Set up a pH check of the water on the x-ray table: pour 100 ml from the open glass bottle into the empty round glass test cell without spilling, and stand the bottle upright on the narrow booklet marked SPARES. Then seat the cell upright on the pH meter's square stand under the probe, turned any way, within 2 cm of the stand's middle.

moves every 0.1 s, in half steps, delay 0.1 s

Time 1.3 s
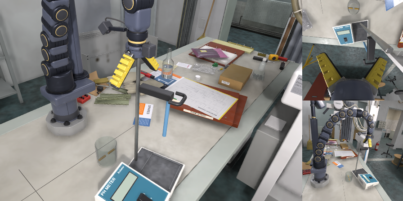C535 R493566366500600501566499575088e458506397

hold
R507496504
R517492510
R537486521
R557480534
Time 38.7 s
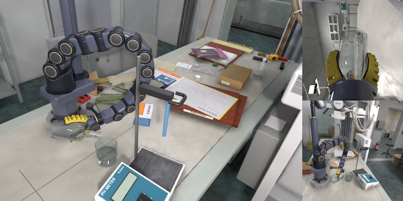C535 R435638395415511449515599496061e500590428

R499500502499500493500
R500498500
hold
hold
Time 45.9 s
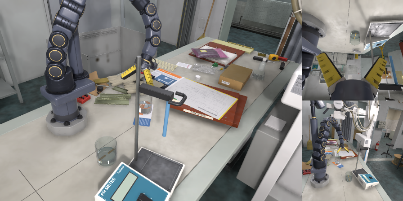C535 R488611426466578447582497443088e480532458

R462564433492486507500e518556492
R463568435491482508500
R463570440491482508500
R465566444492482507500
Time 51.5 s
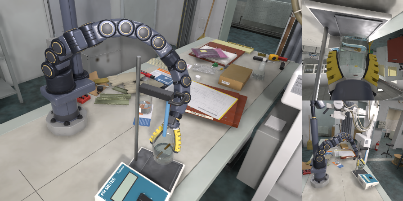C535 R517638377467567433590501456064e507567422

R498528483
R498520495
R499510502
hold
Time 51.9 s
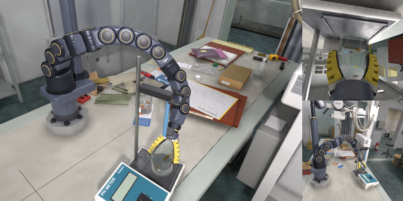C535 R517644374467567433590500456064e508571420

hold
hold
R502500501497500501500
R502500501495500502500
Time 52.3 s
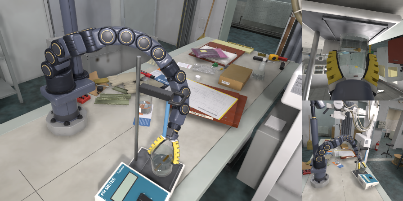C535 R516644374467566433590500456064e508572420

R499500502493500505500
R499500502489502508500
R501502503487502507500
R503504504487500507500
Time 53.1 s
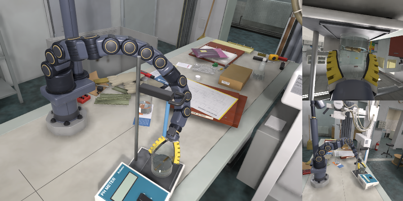C535 R517645375461551423590501455064e510581422

hold
hold
R500500500500500500522
hold
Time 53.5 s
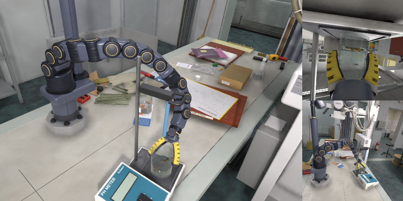C535 R517646375461549422590501455065e510582422

hold
hold
R502500501
R506494510503500499500
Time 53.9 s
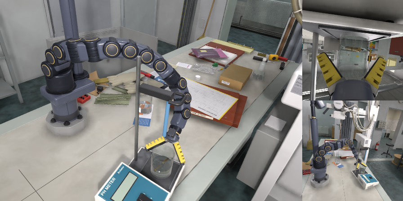C535 R517646375461549422590501455088e510583422

R512488520506500497500
R521478532509500496500
R529468546513500493500
R533462555514500492500
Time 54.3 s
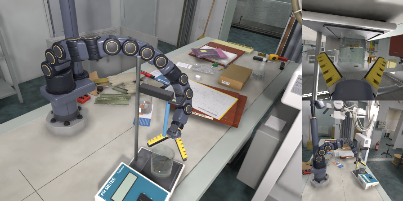C535 R521642380462555425590501456088e510577426

R536458559516500493500
R535460556516500493500
R532466550514500492500
R525476537511500492500
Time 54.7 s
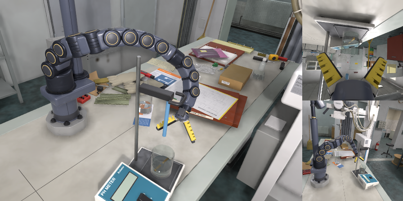C535 R528634393466565432590500456088e510568433

R516484525506500497500
R507492513503500499500
R501496503
hold
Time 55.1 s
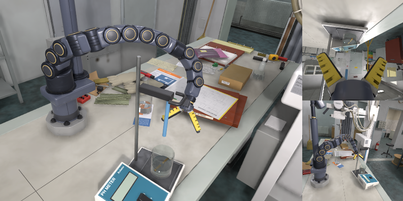C535 R531631398468569435590500456088e510566434

hold
hold
hold
hold
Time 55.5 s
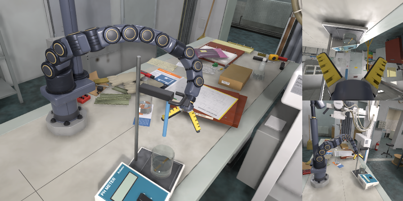C535 R531631398468569435590500456088e510566434

hold
hold
hold
hold
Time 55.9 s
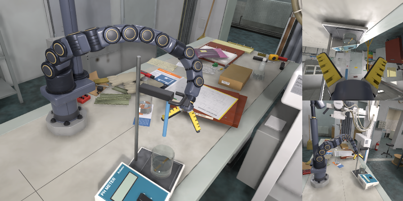C535 R531631398468569435590500456088e510566434

hold
hold
hold
hold
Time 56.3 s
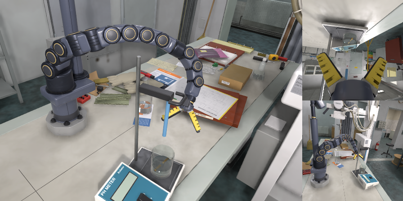C535 R531631398468569435590500456088e510566434

hold
hold
hold
hold
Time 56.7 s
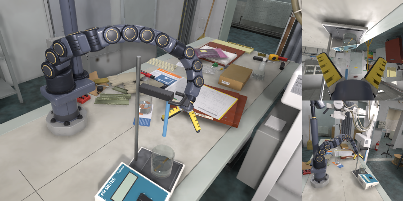C535 R531631398468569435590500456088e510566434

done
